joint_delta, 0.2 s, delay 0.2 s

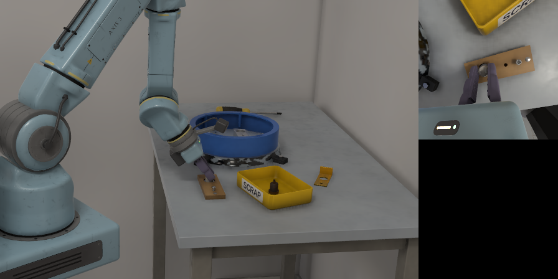R joints 3 35 10 142 -139 44 -24, 470 -36 28, 47 -36 -81, -60 -80 1, 17. Torso joints 460. Camera -506 -1114 609, 63 70 -32, 75 -66 3

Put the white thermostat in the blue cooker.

R491472494494544471471496
